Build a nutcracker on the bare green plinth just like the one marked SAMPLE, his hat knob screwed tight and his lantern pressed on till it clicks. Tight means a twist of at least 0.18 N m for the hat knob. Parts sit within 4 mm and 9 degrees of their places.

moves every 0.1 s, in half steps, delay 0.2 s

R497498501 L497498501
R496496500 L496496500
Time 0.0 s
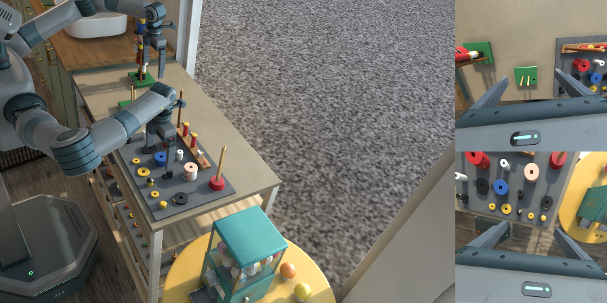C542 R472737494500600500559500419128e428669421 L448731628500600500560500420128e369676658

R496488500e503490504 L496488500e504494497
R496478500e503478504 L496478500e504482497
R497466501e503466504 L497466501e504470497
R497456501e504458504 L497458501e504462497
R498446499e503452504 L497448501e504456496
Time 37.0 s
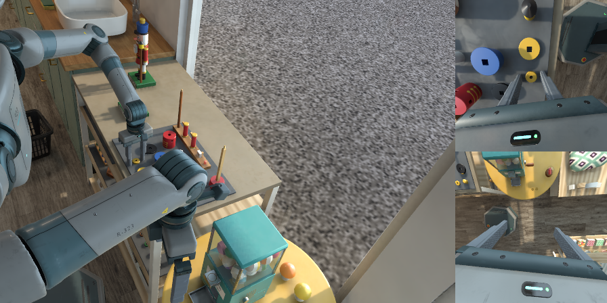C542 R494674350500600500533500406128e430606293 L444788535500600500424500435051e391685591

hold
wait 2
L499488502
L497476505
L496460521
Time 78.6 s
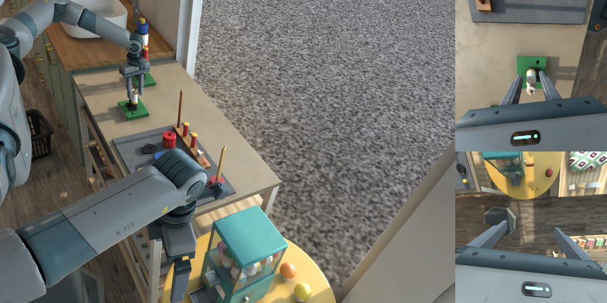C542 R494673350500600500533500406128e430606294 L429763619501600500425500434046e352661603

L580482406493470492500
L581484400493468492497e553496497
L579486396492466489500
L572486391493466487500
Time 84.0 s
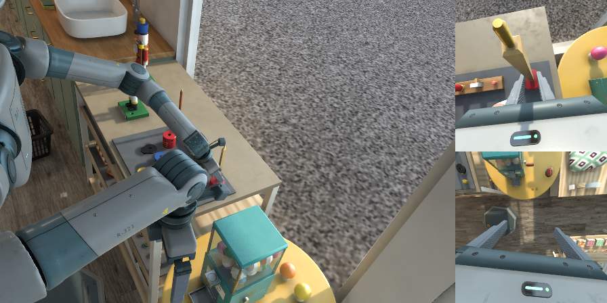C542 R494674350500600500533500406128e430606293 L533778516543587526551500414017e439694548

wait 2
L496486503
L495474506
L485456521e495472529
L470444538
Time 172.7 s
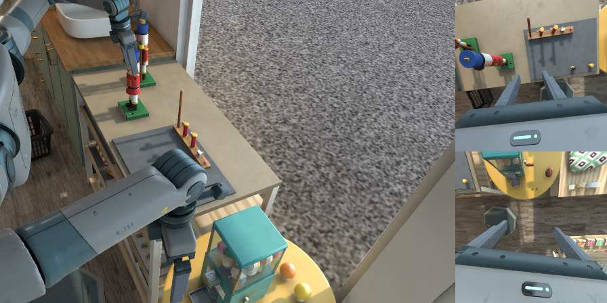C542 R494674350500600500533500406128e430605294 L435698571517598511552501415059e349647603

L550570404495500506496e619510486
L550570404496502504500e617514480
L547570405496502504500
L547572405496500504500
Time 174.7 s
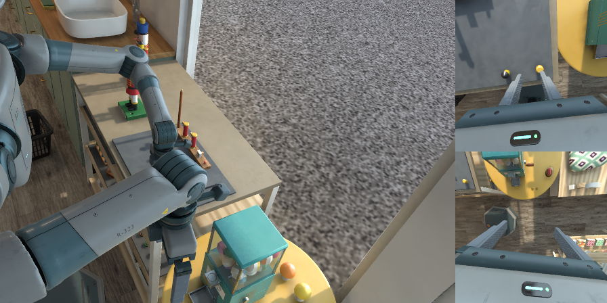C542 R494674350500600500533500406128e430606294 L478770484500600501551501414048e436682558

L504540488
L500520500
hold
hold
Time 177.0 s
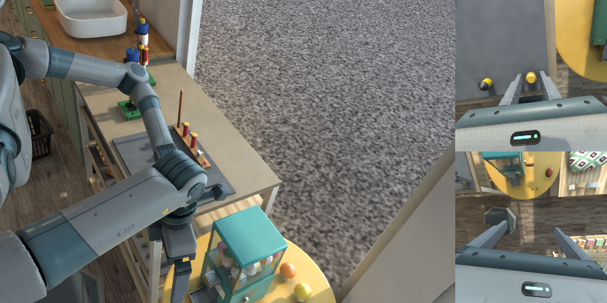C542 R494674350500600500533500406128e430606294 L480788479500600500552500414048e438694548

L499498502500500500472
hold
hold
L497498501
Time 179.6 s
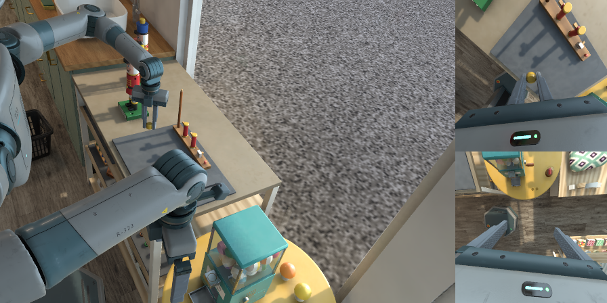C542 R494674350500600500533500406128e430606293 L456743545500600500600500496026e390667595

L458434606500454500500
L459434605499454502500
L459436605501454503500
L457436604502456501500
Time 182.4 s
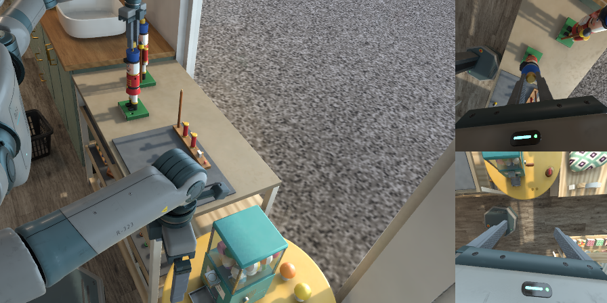C542 R494673350500600500533500406128e430606294 L425703625499600499541501591026e345651602

hold
L496500498
L497504496501500498500
L497508496
L498510499
L498512499
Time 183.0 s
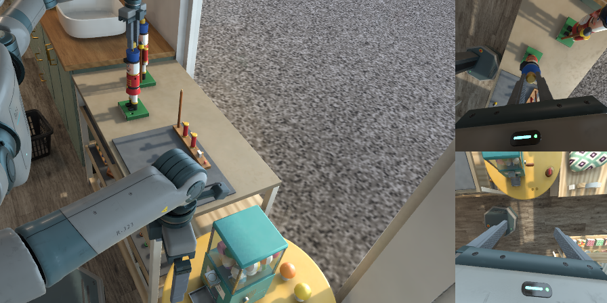C542 R494673350500600500533500406128e430606294 L425703624499600500541501591026e345651602

L498512499
L496512498
hold
hold
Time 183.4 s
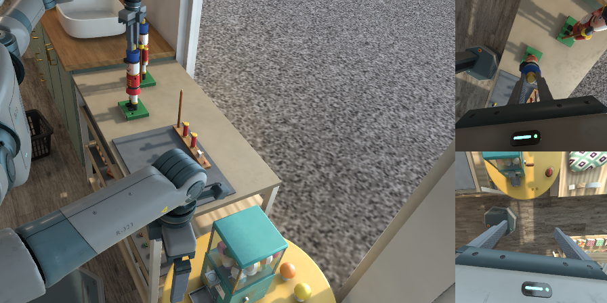C542 R494673350500600500533500406128e430606294 L426706624500600500541500591026e344652602

hold
hold
L498500499500542500500
L498500499500586500500
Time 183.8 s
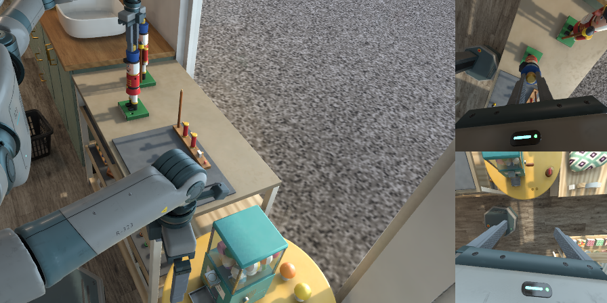C542 R494674350500600500533500406128e430606294 L425706624500600500541500591026e344652602

L499500497500614500500
L499500497500622500500e504496500
L499500497500624500500
L498500499500624500500
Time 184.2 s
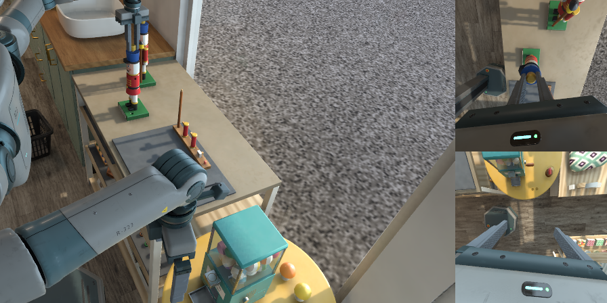C542 R494674350500600500533500406128e430606294 L425706624500600500580500560026e344652602

L498500499500622500500
L498500499498622499500
L498500499500622500500
L499500497500622500500
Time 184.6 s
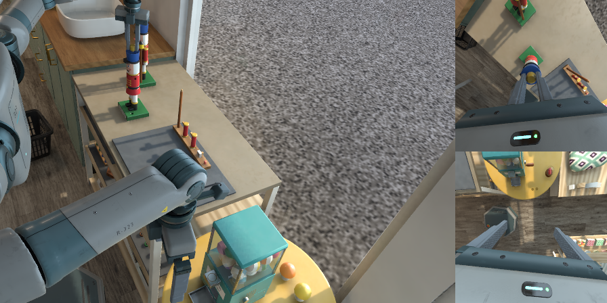C542 R494674350500600500533500406128e430605293 L425706624500600500599500486026e344652602

Re503498504 L499500497500622500500e503496499
L499500497498622499500
L498500499498622499500
L498500499498622499500
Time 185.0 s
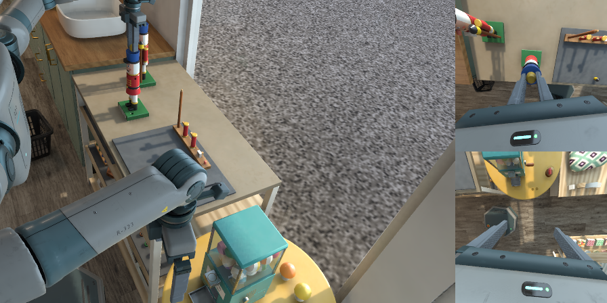C542 R494674350500600500533500406128e430605294 L425706624500600500561500421026e344652602

L499500497500622500500
L497500496500622500500
L497500496498622499500
Re503498504 L496500498498622499500e502496501
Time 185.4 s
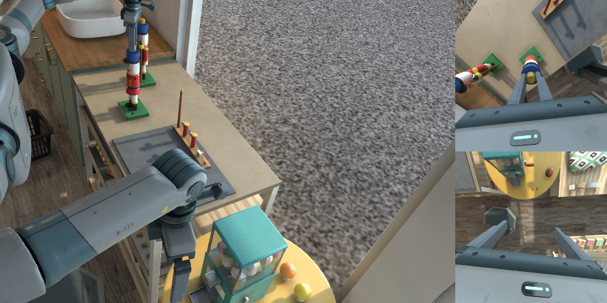C542 R494674350500600500533500406128e430605294 L425706624500600500499500400026e344652602

L498500499498622499500
L499500497500622500500
L499500497500622500500
L497500496500624500500
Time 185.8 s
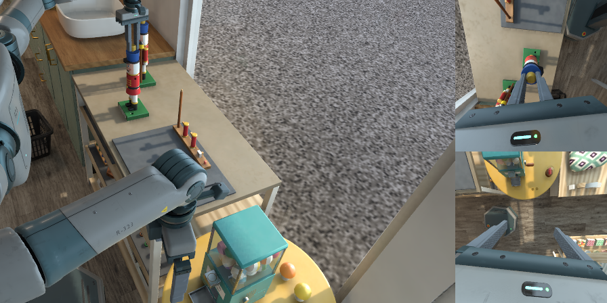C542 R494674350500600500533500406128e430605294 L425707624500600500429500429026e344652602

L496500498500624500500
L496500498498622499500
Re503498504 L498500499498622499500e504496500
L498500499500622500500
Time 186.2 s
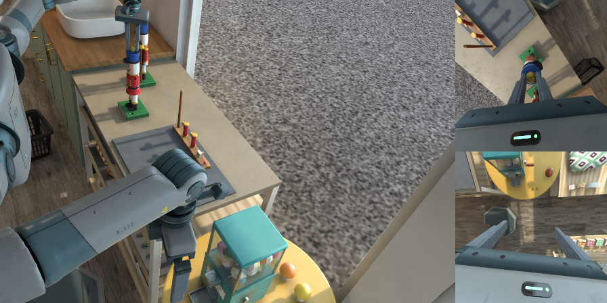C542 R494673350500600500533500406128e430605294 L425707624500600500400500499026e344652602

L499500497500622500500
L499500497500614500500
L498500499500580500500
hold
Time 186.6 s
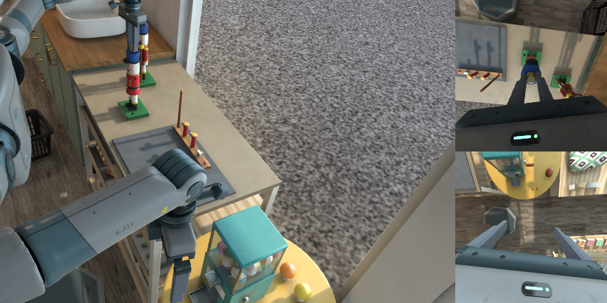C542 R494674350500600500533500406128e430605294 L425707624500600500434500575026e344652602

hold
hold
hold
L499500497500454500510
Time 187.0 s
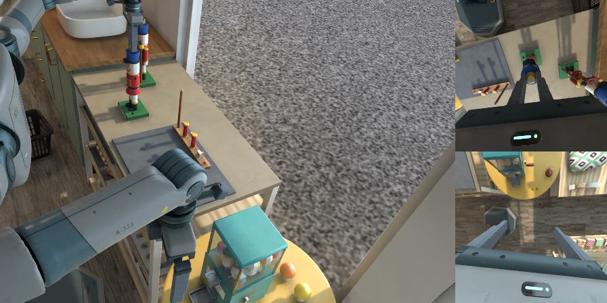C542 R494673350500600500533500406128e430605294 L425707624500600500456500590026e344652602

L499500497500410500500
L498500499500378500500
Re504500502 L498498499500372500500e502496501
L496498498500370500500
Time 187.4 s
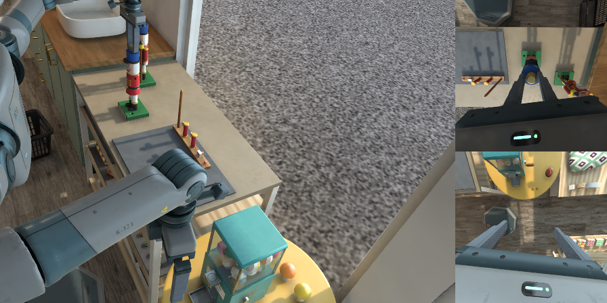C542 R494674350500600500533500406128e430605294 L426707624500600500429500570036e344652602

L496498498500372500500
L496498498500372500500
L498498499500372500500
L498498499500370500500
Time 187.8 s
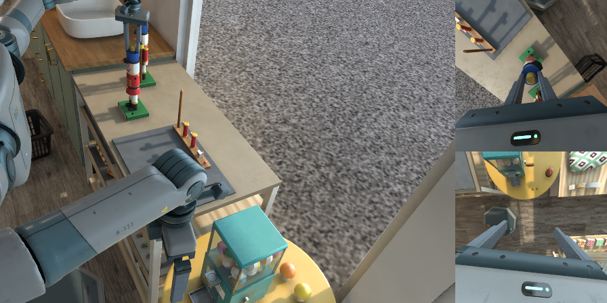C542 R494673350500600500533500406128e430605294 L425707624500600500400500496036e344652602

L498498499502370501500e504496500
L499498497502372501500
L499498497500372500500
L497498496500372500500
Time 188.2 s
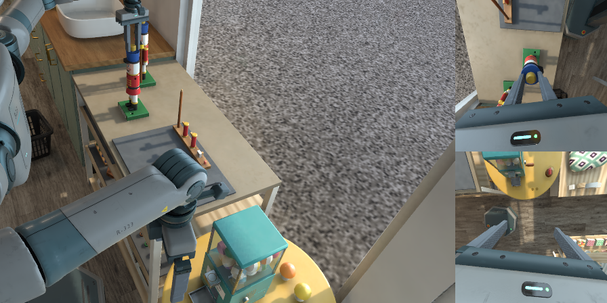C542 R494673350500600500533500406128e430605294 L425707624500600500434500424036e344652602

L496498498500370500500
L498498499500370500500
L498498499500372500500
Re503498504 L498498499500372500500e504494500
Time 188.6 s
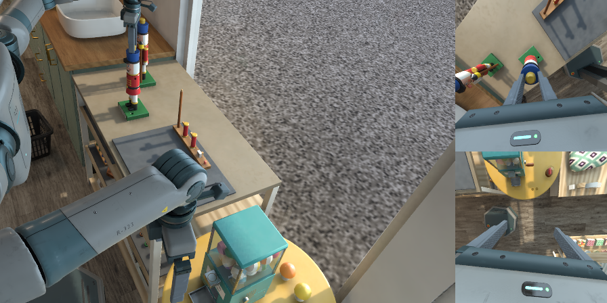C542 R494674350500600500533500406128e430605294 L425707624500600500510500400036e344652602

L498498499500372500500
L498496499500370500500
L497498496500372500500
L497498496500372500500
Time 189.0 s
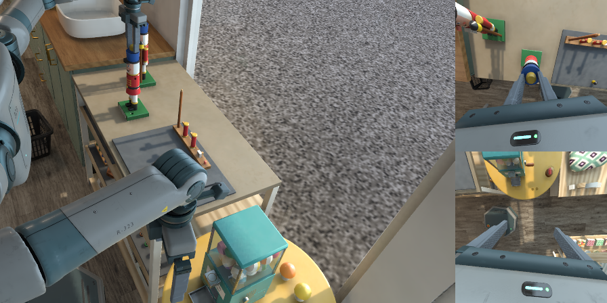C542 R494674350500600500533500406128e430605294 L426707624500600500579500439036e344652602

L498498499500372500500
L498498499500370500500
L498498499500370500500
Re503498504 L498498499500372500500e502494501
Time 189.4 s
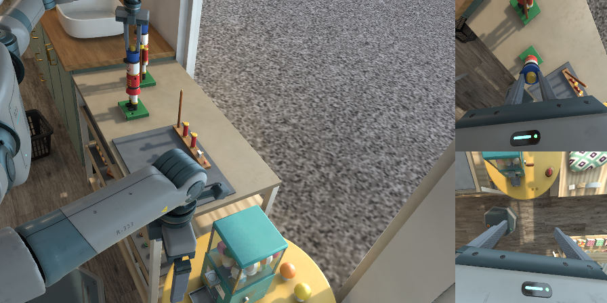C542 R494673350500600500533500406128e430605294 L425707624500600500600500505036e344652602

L498498499500372500500
L496496498500372500500
L497498496500378500500
L497498496500416500500
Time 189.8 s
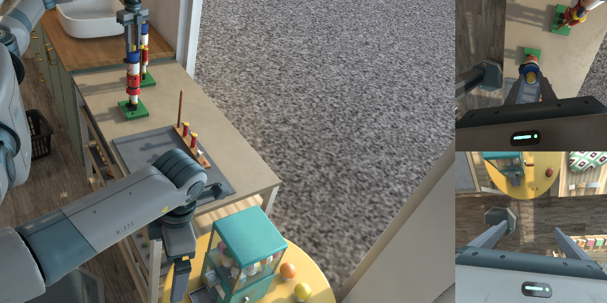C542 R494674350500600500533500406128e430605294 L425707624500600499557501582036e344652602

hold
L498498499502488501500
L498498499502498501485
hold
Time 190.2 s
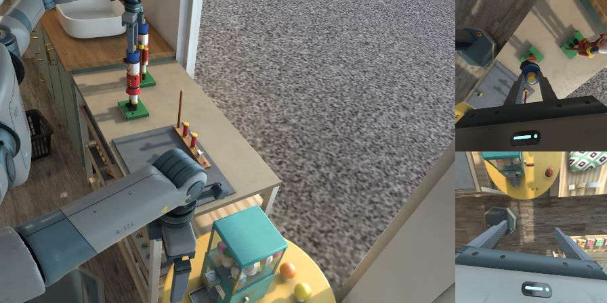C542 R494673350500600500533500406128e430605294 L425707624500600499514501599036e344652602

hold
hold
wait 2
L498498499501546498500
L498498499499590497500
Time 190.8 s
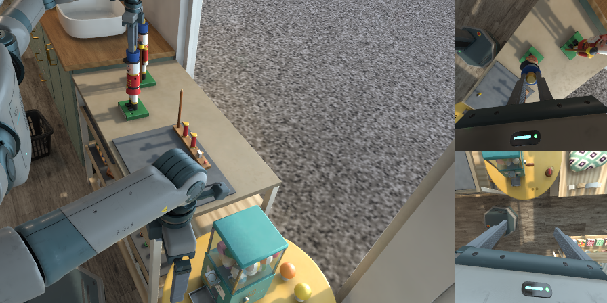C542 R494673350500600500533500406128e430605294 L425707624499600500513500599026e344652602

L498498499498622499500
L499498497500628500500
Re503498504 L499498497500628500500e504496500
L499498497500628500500
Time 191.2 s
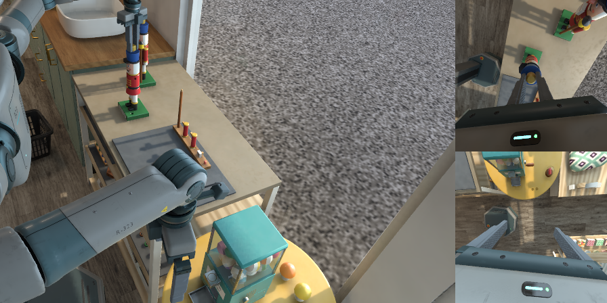C542 R494673350500600500533500406128e430605294 L425707624500600500562500578026e344652602

L498498499498628499500
L496498498498630499500
L496498498498630499500
L497498496500630500500
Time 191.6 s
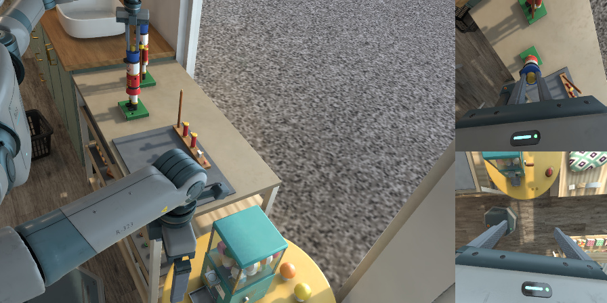C542 R494674350500600500533500406128e430605294 L425707624500600500600500509026e344652602

L499498497500628500500
Re504500502 L499498497500628500500e503494499
L499498497498628499500
L499498497498630499500
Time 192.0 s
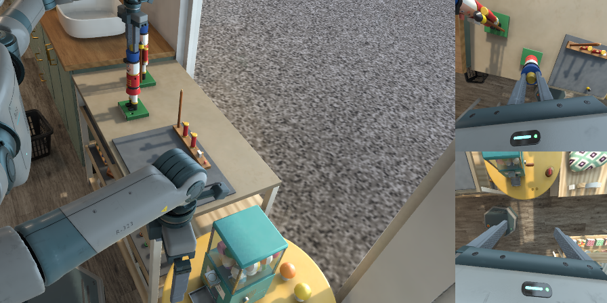C542 R494673350500600500533500406128e430605294 L425707624499600500575500433026e344653602

L498498499498630499500
L498498499500630500500
L497498496498628499500
L497498496498628499500
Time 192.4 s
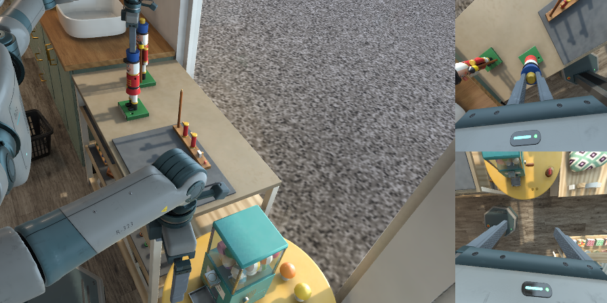C542 R494673350500600500533500406128e430605294 L425707624499600500502500400026e344652602

L497498496498628499500
Re504500502 L499498497500630500500e502494501
L498498499500630500500
L498498499500630500500
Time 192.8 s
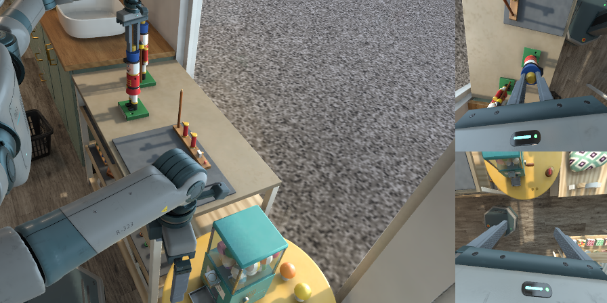C542 R494673350500600500533500406128e430605294 L425707624500600500429500429026e344653602

L498498499498628499500
L497498496498628499500
L497498496498628499500
L499498497501630498500
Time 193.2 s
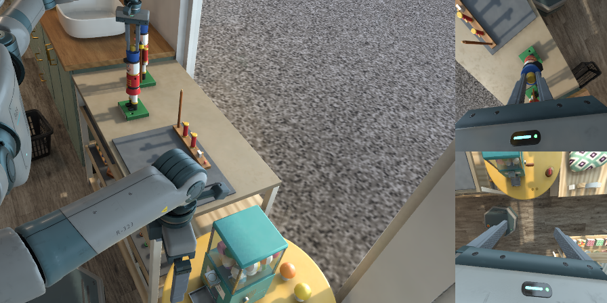C542 R494673350500600500533500406128e430605294 L425707624499600500400499503026e344652602

L498498499501630498500
L498498499498622499500e501496498
L498498499498584499500
L499498497
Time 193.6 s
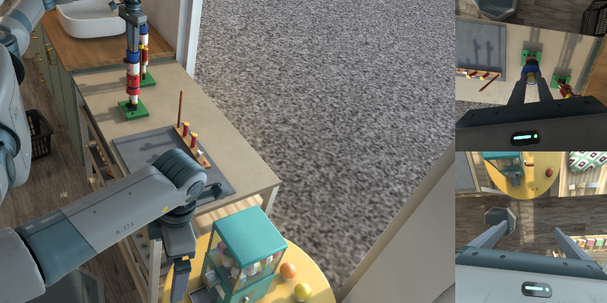C542 R494673350500600500533500406128e430605294 L425707624500600500427499568026e344653602

hold
L497498496500502500500
hold
L499498497500492500510
